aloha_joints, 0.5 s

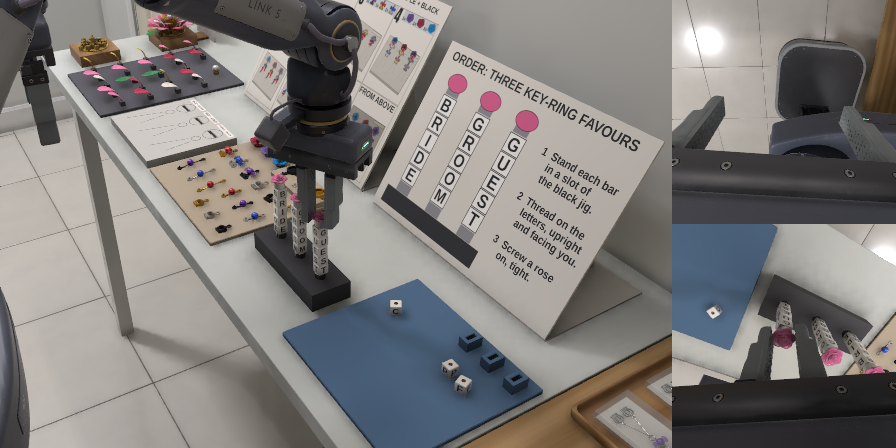R joints -43 63 -31 70 11 61 163, 535 38 121, 0 0 -100, -60 80 0, 21. L joints -15 -10 -2 132 -22 65 24, 262 217 230, 0 0 -100, 0 -100 0, 110. Torso joints 530. Base. Camera 230 -654 615, 35 75 -56, 91 -42 0
[-0.265, -0.175, -0.039, 2.304, -0.387, 1.126, 0.416, 1.00, -0.759, 1.098, -0.533, 1.218, 0.186, 1.060, 2.850, 0.19, 0.530, 0.000, 0.000, 0.000]

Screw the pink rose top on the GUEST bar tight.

[-0.266, -0.177, -0.038, 2.305, -0.386, 1.127, 0.416, 1.00, -0.761, 1.103, -0.537, 1.219, 0.191, 1.057, 2.866, 0.32, 0.530, 0.000, 0.000, 0.000]
